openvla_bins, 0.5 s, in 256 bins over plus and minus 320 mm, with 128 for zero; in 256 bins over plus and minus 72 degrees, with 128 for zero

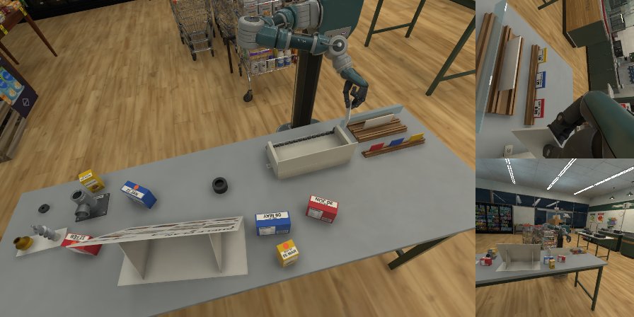R 444 -210 900, -8 91 40, 92 22 -31, 0, tips 15 39 124, 25 51 126, 6 53 125, -10 43 56, -22 42 51. Base. Camera 1603, -11 -62 -78

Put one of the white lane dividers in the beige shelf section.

98 143 120 123 105 99 0 128 128 128 128 128 128 128 128 128 128 128 128 128 128 128 128 128 128
